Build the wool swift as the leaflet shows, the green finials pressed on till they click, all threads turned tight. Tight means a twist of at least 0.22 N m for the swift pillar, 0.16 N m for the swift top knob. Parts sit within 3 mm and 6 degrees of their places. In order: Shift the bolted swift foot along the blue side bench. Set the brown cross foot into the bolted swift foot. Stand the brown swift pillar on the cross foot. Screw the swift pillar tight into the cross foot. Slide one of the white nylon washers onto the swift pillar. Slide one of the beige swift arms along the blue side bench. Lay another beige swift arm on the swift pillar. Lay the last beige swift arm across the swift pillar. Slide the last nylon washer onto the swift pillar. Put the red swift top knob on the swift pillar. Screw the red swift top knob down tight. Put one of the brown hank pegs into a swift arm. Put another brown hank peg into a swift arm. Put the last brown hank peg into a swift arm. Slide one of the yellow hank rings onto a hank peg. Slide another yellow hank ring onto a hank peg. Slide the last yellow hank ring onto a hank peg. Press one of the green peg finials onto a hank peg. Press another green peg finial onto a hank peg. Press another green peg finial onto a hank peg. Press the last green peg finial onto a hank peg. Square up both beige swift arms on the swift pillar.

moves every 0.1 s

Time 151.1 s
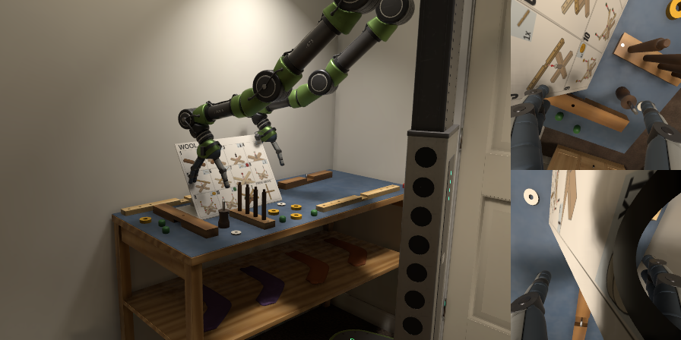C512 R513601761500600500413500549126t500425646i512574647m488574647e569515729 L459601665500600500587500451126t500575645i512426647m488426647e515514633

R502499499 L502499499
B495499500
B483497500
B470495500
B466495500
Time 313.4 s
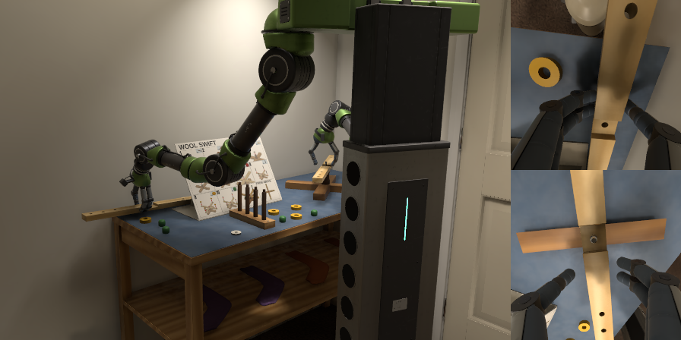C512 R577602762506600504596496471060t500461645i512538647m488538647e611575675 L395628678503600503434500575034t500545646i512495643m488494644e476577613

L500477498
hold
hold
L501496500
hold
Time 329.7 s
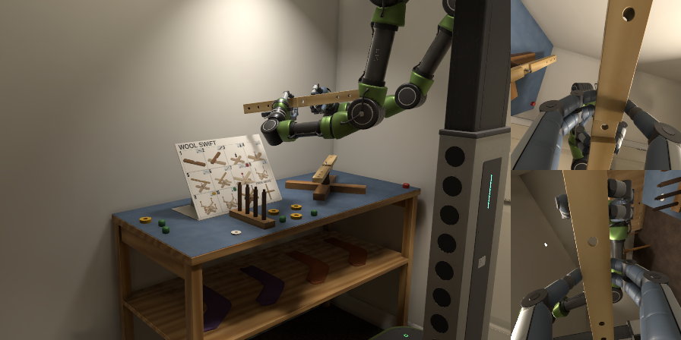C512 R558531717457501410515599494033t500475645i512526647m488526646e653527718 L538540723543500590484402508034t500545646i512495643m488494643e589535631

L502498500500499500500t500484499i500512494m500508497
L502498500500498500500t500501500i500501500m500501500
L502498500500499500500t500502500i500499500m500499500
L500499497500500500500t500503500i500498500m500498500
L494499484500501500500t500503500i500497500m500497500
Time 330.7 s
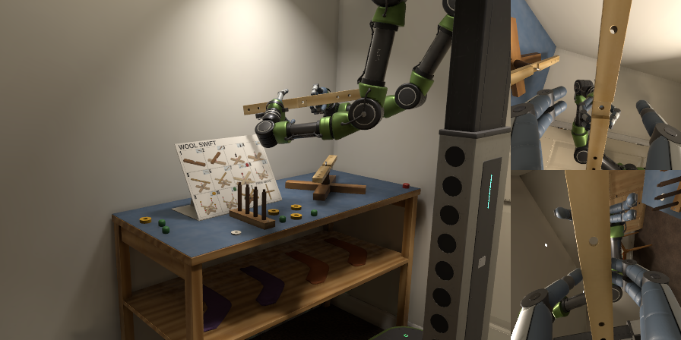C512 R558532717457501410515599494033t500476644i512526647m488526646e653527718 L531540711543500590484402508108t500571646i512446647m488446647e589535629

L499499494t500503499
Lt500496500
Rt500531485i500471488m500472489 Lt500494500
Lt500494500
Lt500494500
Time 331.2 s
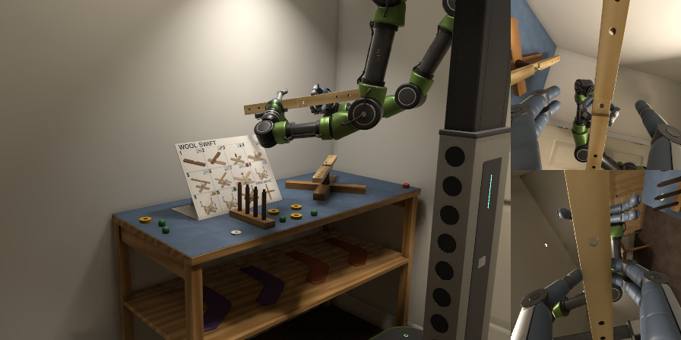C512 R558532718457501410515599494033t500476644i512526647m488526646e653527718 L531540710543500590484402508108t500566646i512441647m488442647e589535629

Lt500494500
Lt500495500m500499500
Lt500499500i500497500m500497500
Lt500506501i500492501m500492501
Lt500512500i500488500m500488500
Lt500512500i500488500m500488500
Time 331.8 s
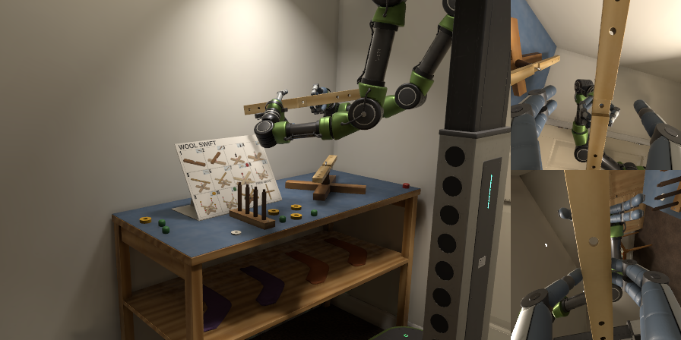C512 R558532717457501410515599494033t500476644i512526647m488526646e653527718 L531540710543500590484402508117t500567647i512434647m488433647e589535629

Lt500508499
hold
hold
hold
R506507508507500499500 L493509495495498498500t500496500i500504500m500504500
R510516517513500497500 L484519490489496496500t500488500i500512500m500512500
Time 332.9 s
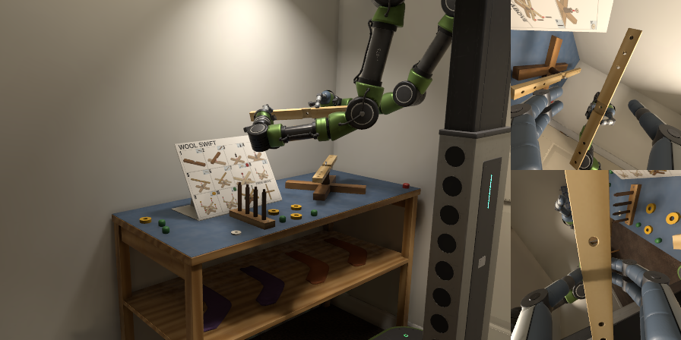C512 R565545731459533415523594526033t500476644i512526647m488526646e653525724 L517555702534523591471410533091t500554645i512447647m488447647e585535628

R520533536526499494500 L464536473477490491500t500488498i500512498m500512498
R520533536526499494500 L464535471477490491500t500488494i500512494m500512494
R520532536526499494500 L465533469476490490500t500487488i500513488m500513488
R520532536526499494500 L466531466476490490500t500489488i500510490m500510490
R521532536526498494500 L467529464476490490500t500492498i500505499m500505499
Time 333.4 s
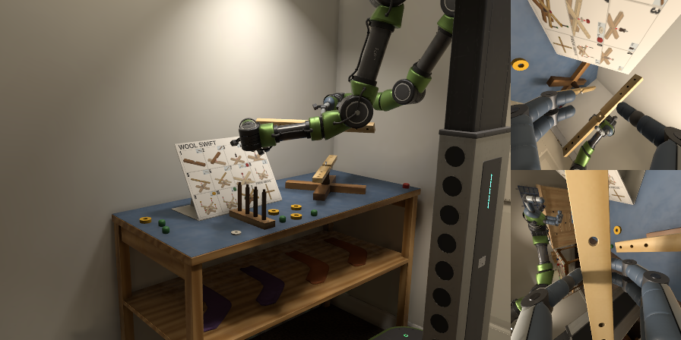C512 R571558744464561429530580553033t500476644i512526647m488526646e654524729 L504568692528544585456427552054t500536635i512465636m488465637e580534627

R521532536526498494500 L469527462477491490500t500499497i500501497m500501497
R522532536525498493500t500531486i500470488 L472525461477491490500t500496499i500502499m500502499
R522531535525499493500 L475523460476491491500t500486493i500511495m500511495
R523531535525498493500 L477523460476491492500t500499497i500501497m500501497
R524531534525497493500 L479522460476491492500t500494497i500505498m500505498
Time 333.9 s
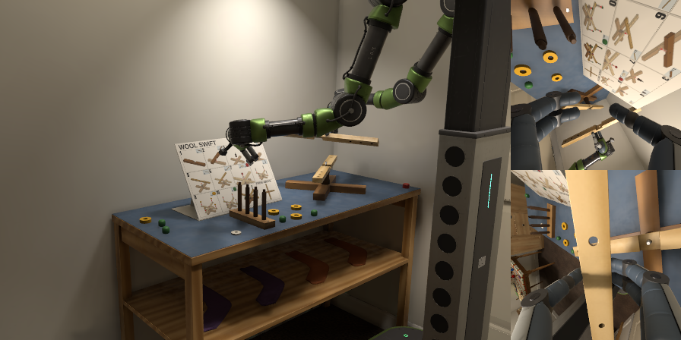C512 R581573760473585455535552578033t500476644i512526647m488526646e656523731 L491580676525568569440454566039t500527630i512472633m488471633e573532625

R524531533525496493500 L480524459475492493500t500506499i500497497m500497497
R524531532525495493500 L482529456475492494500i500498498m500498498
R523532530525494493500 L482534453475493496500
R521533526525494493500 L485541450477493499500
R519534522524494493500 L487545448478493502500t500501500
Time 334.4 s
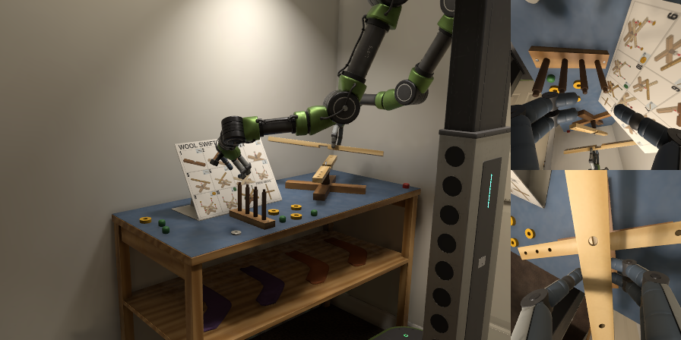C512 R589587772485598484533520592033t500476644i512526647m488526646e657524730 L483593658524585547431480570045t500532629i512469631m488469631e567530623

R515531516521494493500 L492550448479492506500
R511526511517495494500 L497551448479491508500
R507517506511497496500 L502552451479491510500
R505509503 L505551453478490510500
R503503501503499500500 L508550459477490509500
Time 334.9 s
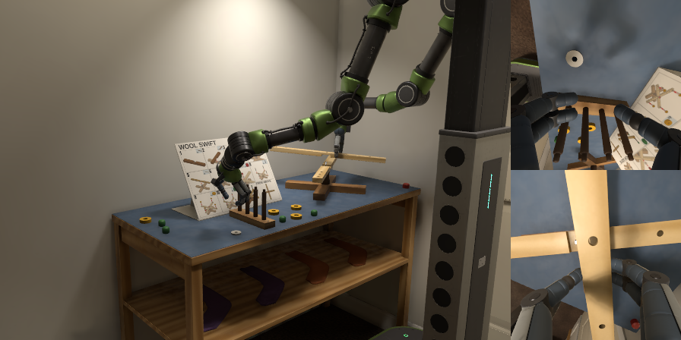C512 R593595776492600502529501596033t500476644i512526647m488526646e658526727 L482614638509597524424491564046t500532629i512469631m488469631e570531621

L508547465477490508500
L508542473479491507500
R501499500 L506534481483493506500
L505522489488496504500
hold
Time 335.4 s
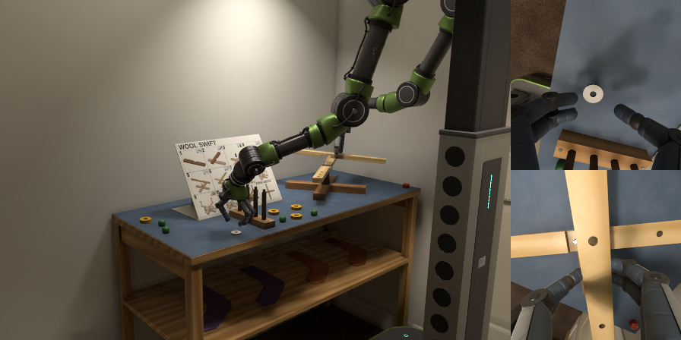C512 R593596776492600502528500596033t500476644i512526647m488526646e658526727 L483629629500600501418499558046t500532629i512469631m488469631e574532622

L502504498497499501500
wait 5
Rt500530487
R501498500
hold
hold
R501499499
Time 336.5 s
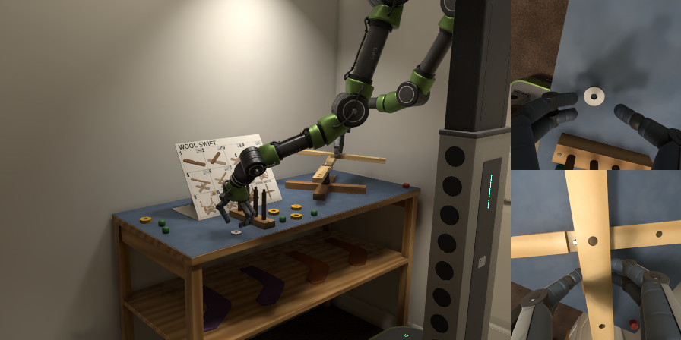C512 R593595777492600502528500596033t500476644i512526647m488526646e658526727 L483629628500600500418500557046t500532629i512469631m488469631e574532623

R501499497500500499500
R500500495
R500500494500501498500
R500500493501501498500
R500500493501500497500
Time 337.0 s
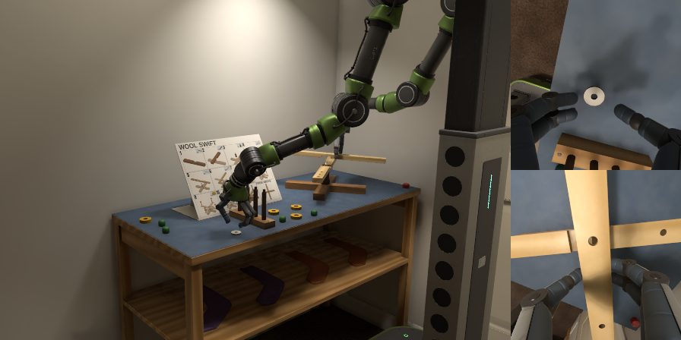C512 R592596775495600503529499596033t500476644i512526647m488526646e657526726 L483629628500600500418500557046t500532629i512469631m488469631e574532623

R500500493501500497500
R499500494
R499500494500500498500
R500500494
R500500494
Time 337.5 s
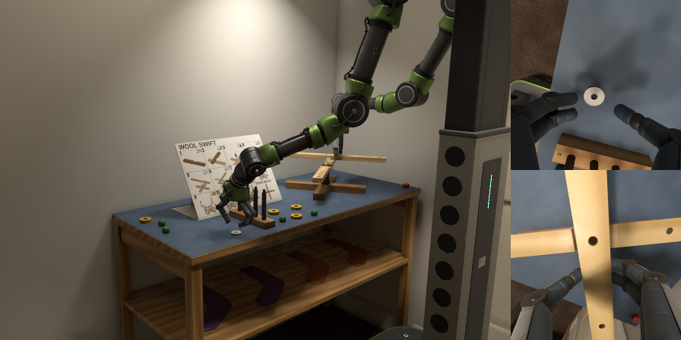C512 R592596773498600503529498596033t500476644i512526647m488526646e656526726 L483629628500600500418500557046t500532629i512469631m488469631e574532623

R500500494
R500500494
R500500494
R500500494
R500500494
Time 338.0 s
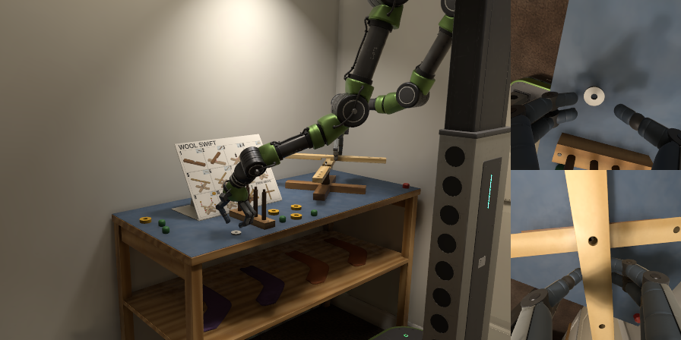C512 R591597770499600503529498596033t500476644i512526647m488526646e657526724 L483629628500600500418500557046t500532629i512469631m488469631e574532623

R500501495
R501503496
R501505498
R502506499
R502506499
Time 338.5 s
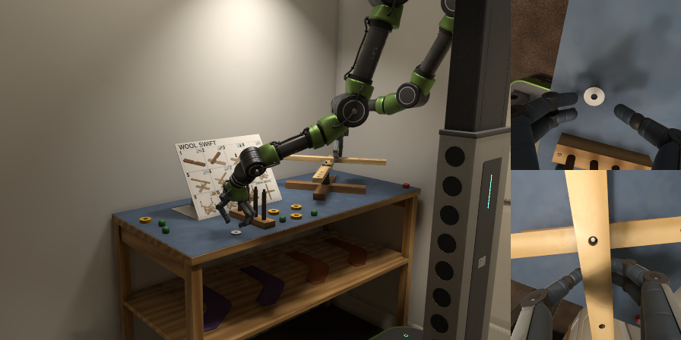C512 R591599769499600503529498596033t500476644i512526647m488526646e657527724 L483629628500600500418500557046t500532629i512469631m488469631e574532623

R501506499
R501505500
R501505500
R501506500
R501506500
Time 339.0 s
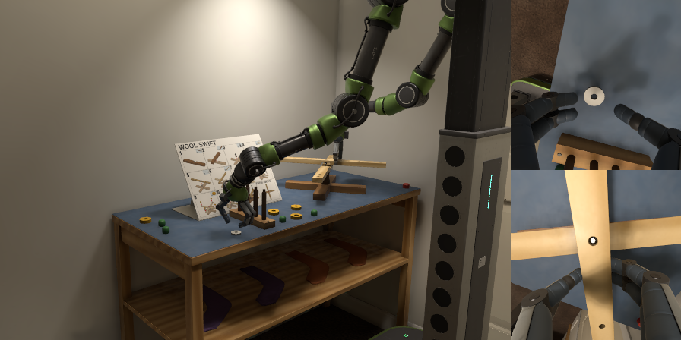C512 R591602769499600503529498596033t500476644i512526647m488526646e656526724 L483629628500600500418500557046t500532629i512469631m488469631e574532623

R501506500
R501506500
R502506499
R502506499
R502506499
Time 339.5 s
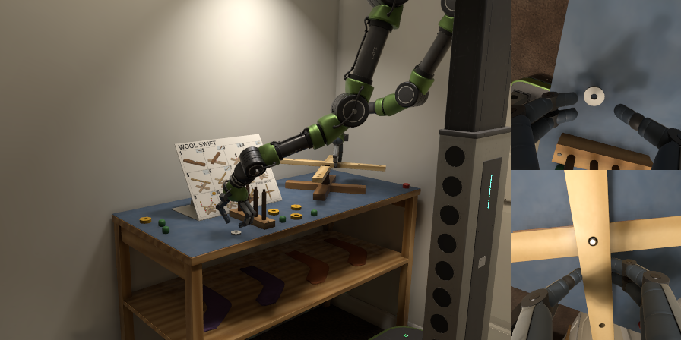C512 R591605769499600503528498596033t500476644i512526647m488526646e656526725 L483629628500600500418500557046t500532629i512469631m488469631e574532623

R501506500
R501505500
R501505500
R501506499
R501506500t500530488i500470487m500471489
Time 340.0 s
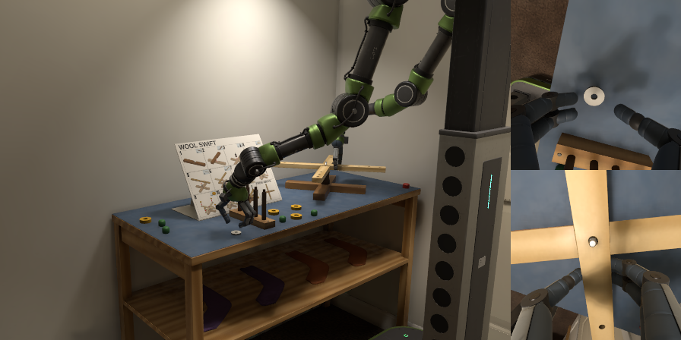C512 R591608769499600503529498596033t500475644i512526647m488526646e655525725 L483629628500600500418500557046t500532629i512469631m488469631e574532623

R501505500
hold
hold
hold
hold
hold
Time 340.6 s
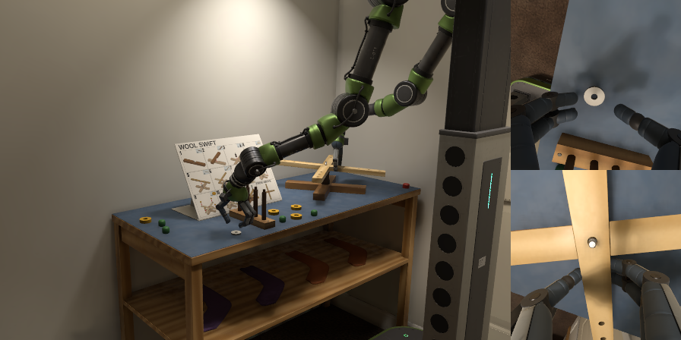C512 R591609769498600503529498596033t500475645i512525646m488525646e655525726 L483629628500600500418500557046t500532629i512469631m488469631e574532623

L502509500
L502519500
L503522500
L502519499
L502511499
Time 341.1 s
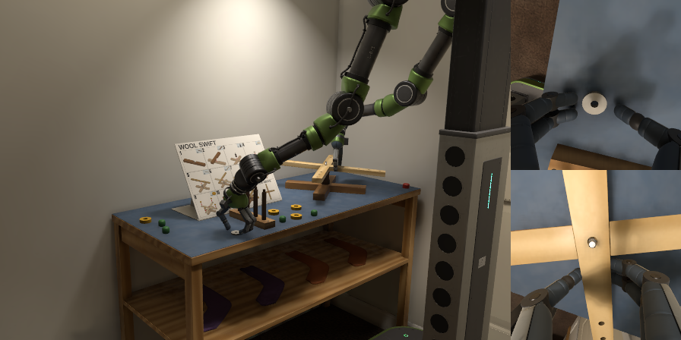C512 R591609769498600503529498596033t500475645i512525646m488525646e655525726 L484636628500600500418500557046t500532629i512469631m488469631e570531623

hold
hold
hold
hold
Lt500495500i500505500m500505500
hold
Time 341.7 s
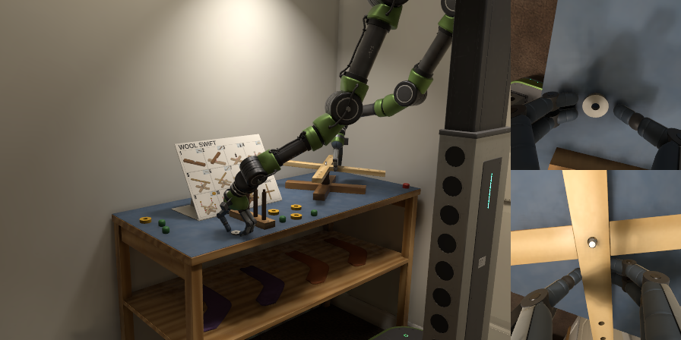C512 R591609769498600503529498596033t500475645i512525646m488525646e655525726 L484637628500600500418500557042t500530629i512471631m488471631e569531622

Lt500495500i500505500m500505500
Lt500495500i500505500m500505500
Lt500495500i500505500m500505500
Lt500495500i500505500m500505500
Lt500495500i500505500m500505500
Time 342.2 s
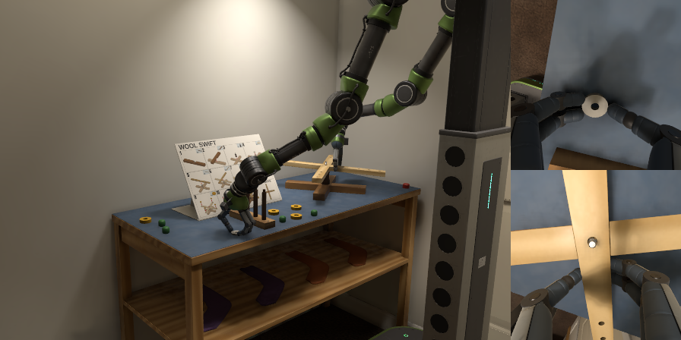C512 R591609769498600503529498596033t500475645i512525646m488525646e655525726 L484637628500600500418500557027t500523629i512478631m488479631e569531622

Lt500495500i500505500m500505500
Lt500501500i500501500m500502500
L501500500t500498499i500502499m500501499
Lt500496498i500503498m500502498
hold
Lm500503499
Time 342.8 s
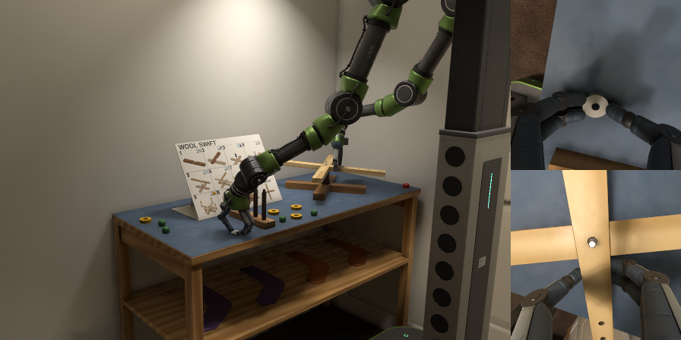C512 R591609769498600503529498596033t500475645i512525646m488525646e655525726 L484637628500600500418500557024t500521629i512480631m488480631e569531622

L501500500
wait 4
Rt500516495i500485495m500485495 L501495500
Rt500499500i500499500m500499500 L501488500
Rt500499500i500501500m500501500 L499475503501501499500
R502497499t500498500i500503500m500503500 L497461507501503498500t500497499i500503499m500503499
R503484500501499501500t500497500i500503500m500504500 L493448516501505497500
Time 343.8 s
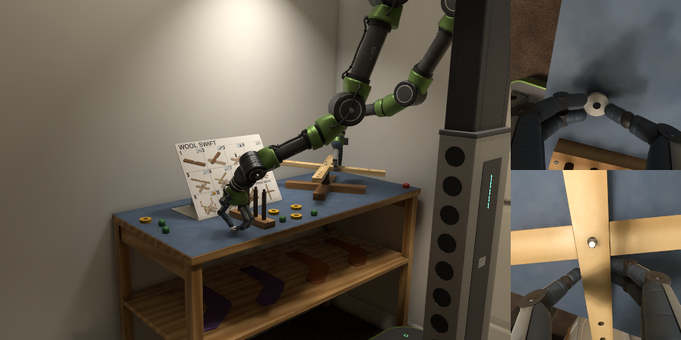C512 R591608769498600503529498596038t500472645i512527647m488527646e655525726 L483631629501600501419500558021t500519629i512481630m488481630e572532623

R505469501502497501500t500492500i500508500m500508500 L488441525500507496500t500496498i500504499m500503499
R513462505506491502500t500489500i500510500m500510500 L487440534500508495500t500495498m500504499
R521464510509485502500i500508500m500508500 L486441542500509495500
R532472515512481503500t500495500 L490444548501509495500
R540480519513479503500 L495449554501508495500m500504498
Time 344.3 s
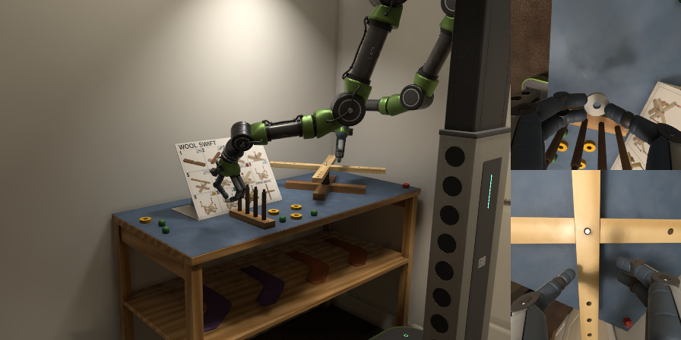C512 R596597772495599511516490598059t500461645i512537647m488538646e661529721 L478609642506600500425504566021t500519629i512481630m488482631e572532626

R547489521513479503500 L503454558501508496500
R551497522513478502500 L511460562501507496500
R555504521513478502500 L521468564500507496500
R558510519511477501500 L529475564500506497500
R559515515509476499500 L537482562500506498500
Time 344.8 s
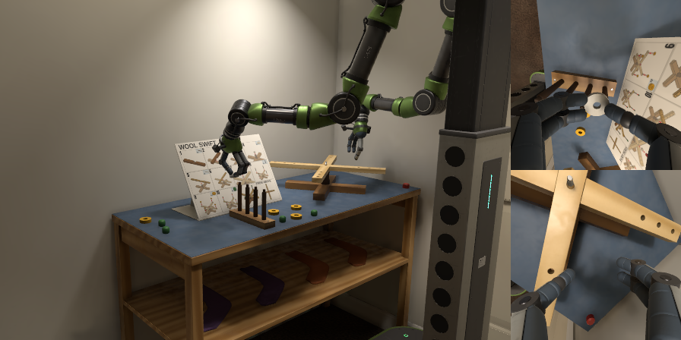C512 R613595780487596524491475596060t500461645i512538647m488538646e672533713 L482595663511599500432508573021t500519629i512481630m488482631e572532632

R560519511506475497500 L542486560500507500500
R560521508504475495500 L546489559501508502500
R559522506501475494500 L549491557501509503500
R558521504499475493500 L550493556502509503500
R556521503497476492500 L551495556501510503500
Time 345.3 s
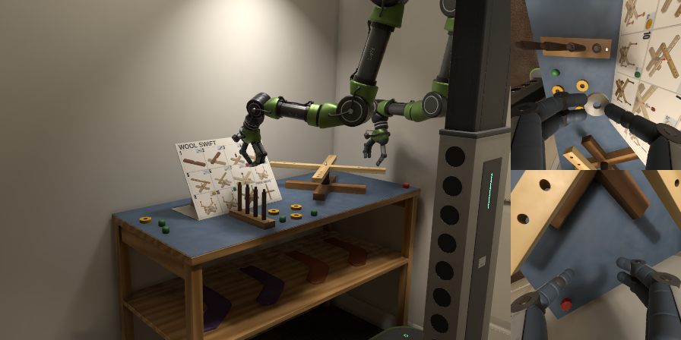C512 R635603784482595525459470586060t500461645i512538647m488538646e678535709 L498590687510600499439507579021t500519629i512481630m488482631e582534634

R555520501496476491500 L550498556501511503500
R554520500495476490500 L549499558500511502500
R552520500495476490500 L547501559499511502500
R551520500494476490500 L545501561499511502500
R548521499494476491500 L543502562499510501500
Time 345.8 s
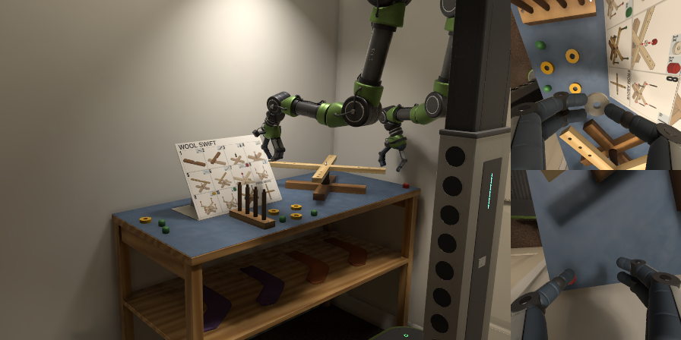C512 R657611784487598514431481569060t500461645i512538647m488538646e681535709 L517590709506600497451506587021t500519629i512481630m488482631e587534637

R545522499494476491500 L542502562498509499500
R540525499494477491500 L544501560499510498500
R534527499495477491500 L547500558501512499500
R525526499496480492500 L550499555502514500500
R518522499497483494500 L553497552503515500500
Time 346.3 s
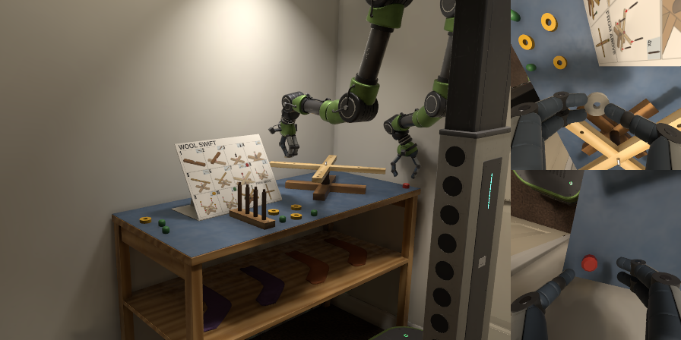C512 R674622784497600502410496543060t500461645i512538647m488538646e681534712 L537590735505600495466507594021t500519629i512481630m488482631e586532647

R511514498498489496500 L556497549503515500500
L558497547503515500500
L559497546503515500500
L560498545503515501500
R500500499 L560500545503515501500
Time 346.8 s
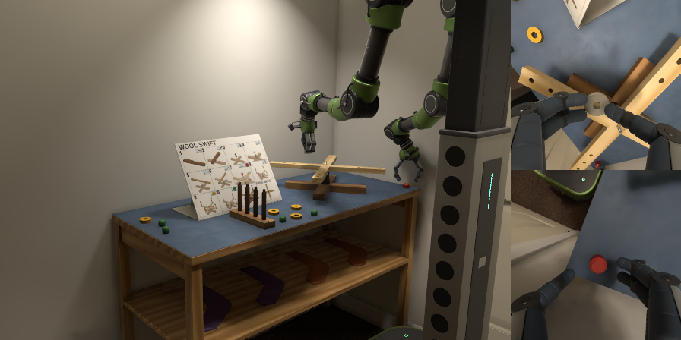C512 R677625783500600500406500534060t500461645i512538647m488538646e681534713 L559590754504600497486504599021t500519629i512481630m488482631e589530656

L560503543502515501500
L559510541502515501500
L555517537502514501500
L544525529502513502500
L532527520502510502500
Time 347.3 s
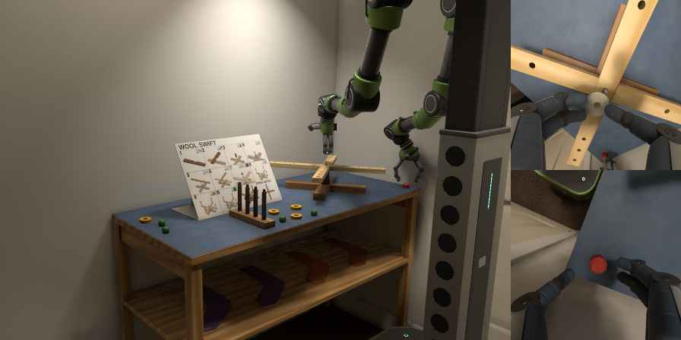C512 R677626783500600500406500534060t500461645i512538647m488538646e681534713 L581594769501600498505502600021t500519629i512481630m488482631e593525668

L518521510502507501500
hold
L503504500
hold
hold
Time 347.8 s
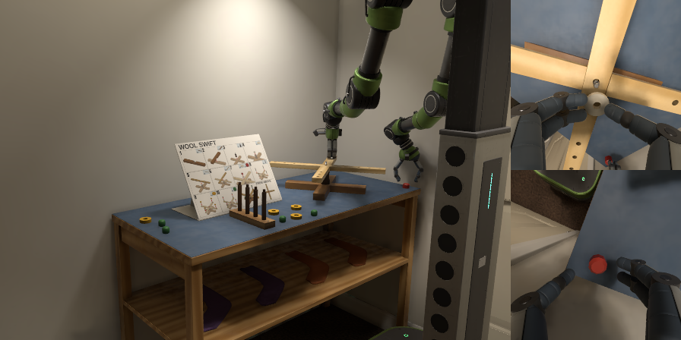C512 R677625783500600500406500534060t500461645i512538647m488538646e681534713 L586600772500600500511500599021t500519629i512481630m488482631e594523671

hold
hold
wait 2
R499499498 L499499497
hold
hold
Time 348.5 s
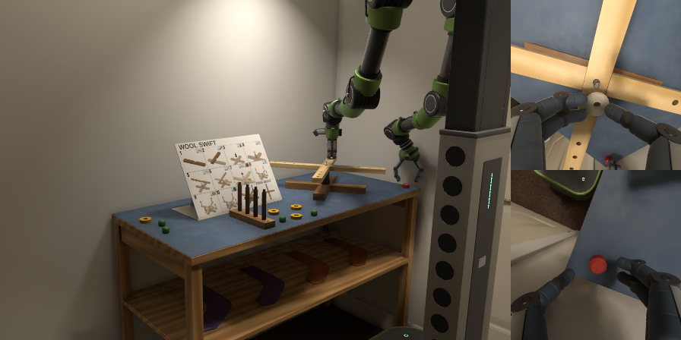C512 R676626783500600500406500534060t500461645i512538647m488538646e681534713 L586600772500600500511500599021t500519629i512481630m488482631e594524671

L499500498
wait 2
L500499499
R500501499t500504500i500496500m500496500
R500508501t500505500i500495500m500495500
R500517502i500495500
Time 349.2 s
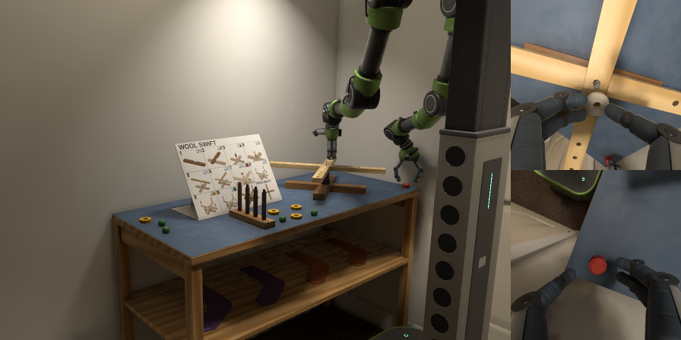C512 R676626783500600500406500534055t500464645i512535647m488536646e680534713 L585600772500600500511500599021t500519629i512481630m488482631e594524671

R499520502t500505500i500495500m500495500
R499518501t500505500i500495500m500495500
R500511500i500495500m500495500
R500505499t500504500i500495500m500495500
Rt500504500i500495500m500495500
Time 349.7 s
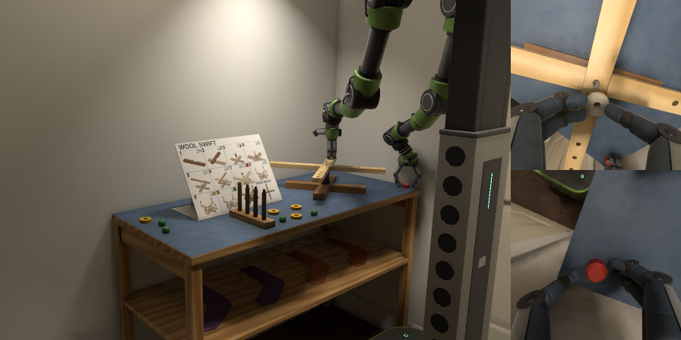C512 R676633784500600500406500534042t500470645i512528647m488529647e679533718 L585600772500600500511500599021t500519629i512481630m488482631e594524671

Rt500504500i500495500m500495500
Rt500504500i500495500m500495500
Rt500504500i500495500m500495500
Rt500504500i500495500m500495500
Rt500504500i500495500m500495500
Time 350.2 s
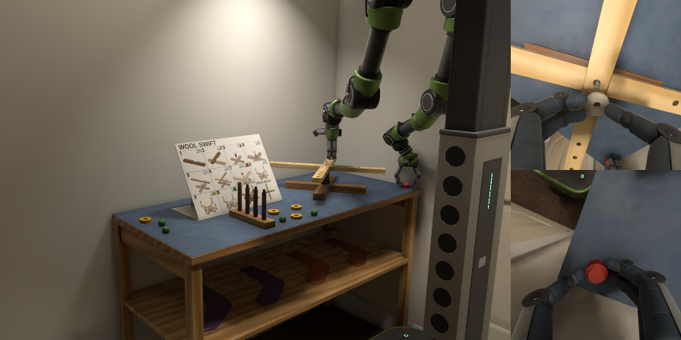C512 R676633784500600500406500534029t500476645i512521647m488522646e679533718 L585600772500600500511500599021t500519629i512481630m488482631e594524671

Rt500504500i500495500m500495500
Rt500499500i500500499m500495500
Rt500502499i500498499m500498499
Rt500507498i500495498m500496498
R500498499t500512497i500492498m500494498
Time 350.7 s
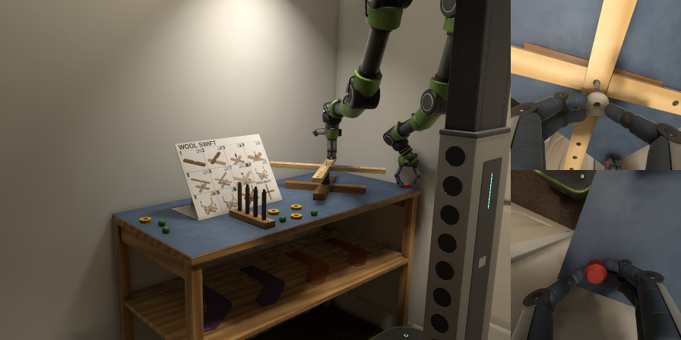C512 R676633784500600500406500534026t500476645i512520646m488519647e679533718 L585600772500600500511500599021t500519629i512481630m488482631e594524671

R500489499t500511497i500492498m500493498
R500480499i500491498m500492498
R500480498
Rm500492497
hold
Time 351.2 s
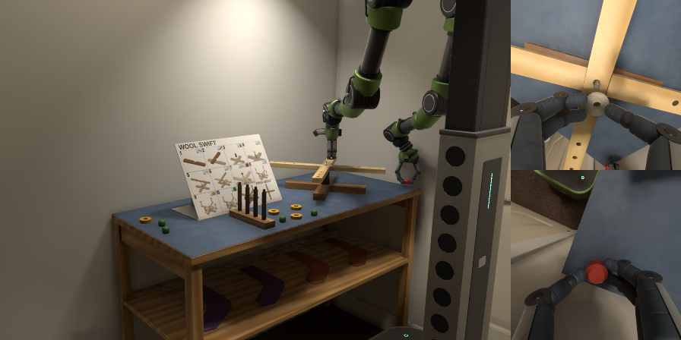C512 R676628784500600500406500534024t500478645i512519647m488519647e680534715 L585600772500600500511500599021t500519629i512481630m488482631e594524671

R500497499
hold
hold
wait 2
L499499498
L497500498
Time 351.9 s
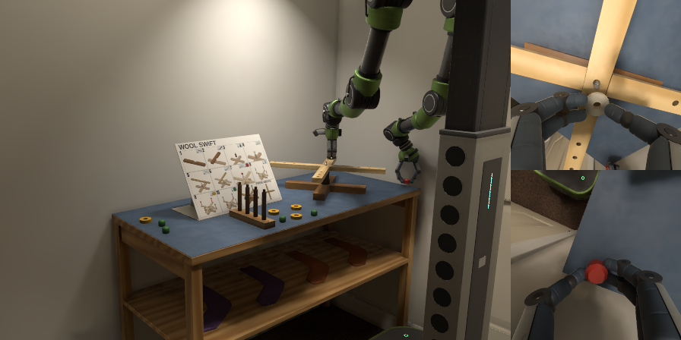C512 R676627784500600500406500534023t500478645i512519647m488519646e680534715 L585600772500600500511500599021t500519629i512481630m488482631e594524671

L495500499
L494501499501500500500
L493501499
L493501499
L493501498501500500500
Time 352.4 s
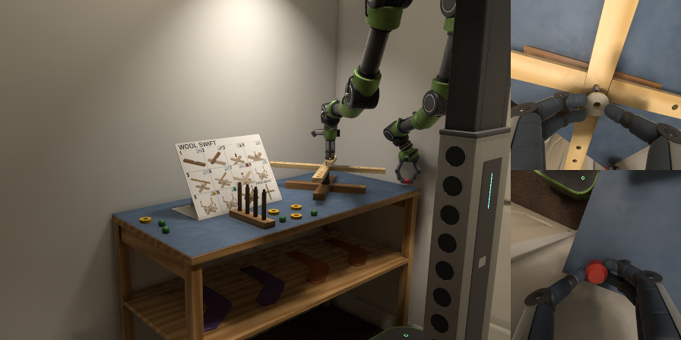C512 R676627784500600500406500534023t500478645i512519647m488519646e680534715 L583601772500600500511500599021t500519629i512481630m488482631e593523671

L493501499
L493501498501500500500
L493501499
L494502499501500500500
L496503499
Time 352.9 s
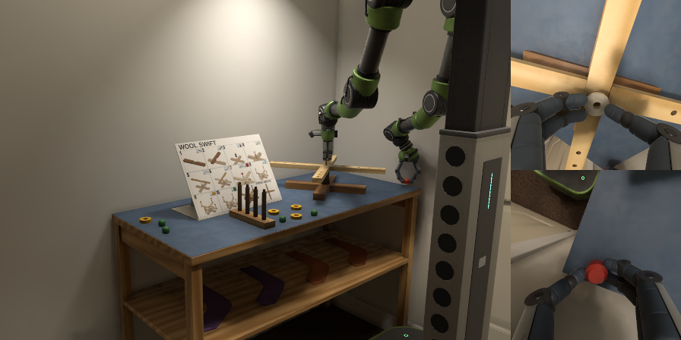C512 R676627784500600500406500534023t500478645i512519647m488519646e680534715 L581601772500600502511498599021t500519629i512481630m488482631e592523671

L498505498
L500506498
L500506498
L500506499
L500506499
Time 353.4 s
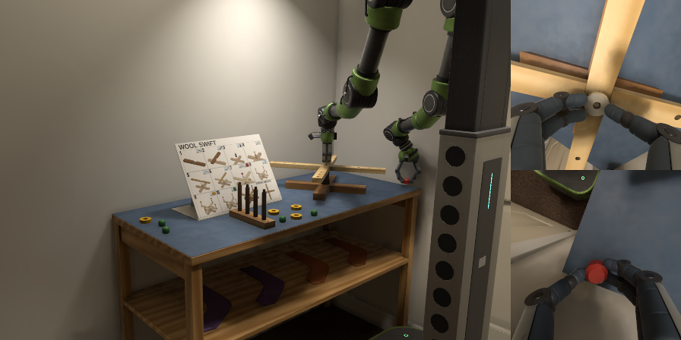C512 R676627784500600500406500534023t500478645i512519647m488519646e680534715 L580604772500600502511498599021t500519629i512481630m488482631e592523672

L500507499
L500507498
L500507498
L500507498
L500507498t500494497m500503499
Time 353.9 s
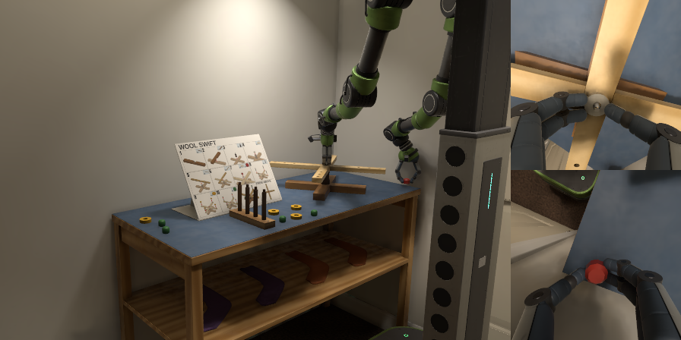C512 R676627784500600500406500534023t500478645i512519647m488519646e680534715 L580607772500600502511498599021t500519629i512481630m488482631e592522673

L500505499
L500499499
hold
hold
L500499498
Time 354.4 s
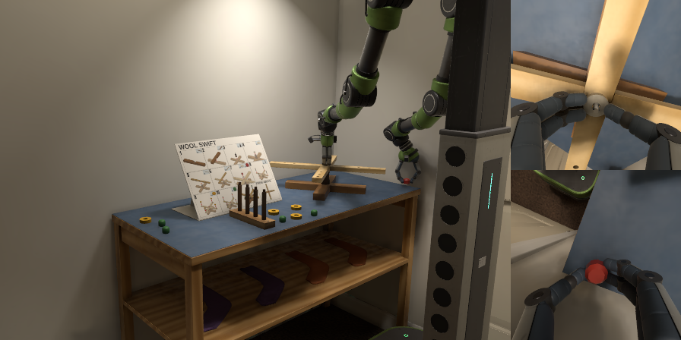C512 R676627784500600500406500534023t500478645i512519647m488519646e680534715 L580607773500600502511498599021t500519628i512481631m488480631e592522674

hold
hold
Lt500496499i500505498m500505498
L500498498500499500500t500498499i500502499m500502499
L500498498500498500500t500500499i500499500m500499500
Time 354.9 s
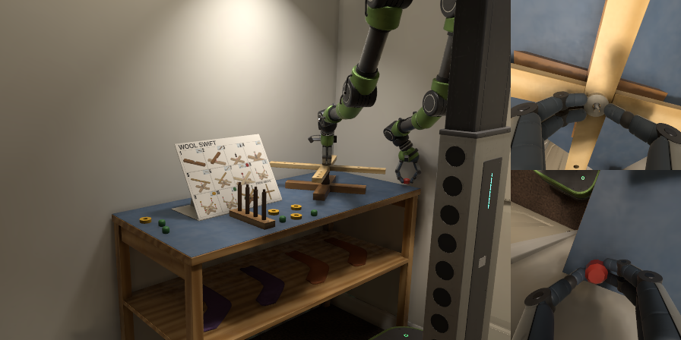C512 R676627784500600500406500534023t500478645i512519647m488519646e680534715 L580607772500600502511498599021t500519628i512481631m488481631e592522673

L500499499500499500500t500502500i500498500m500498500
L500498499500501500500t500503500i500496500m500496500
L500489498t500506501i500494500m500494500
L500479498t500510501i500491500m500491500
L500473498t500509501
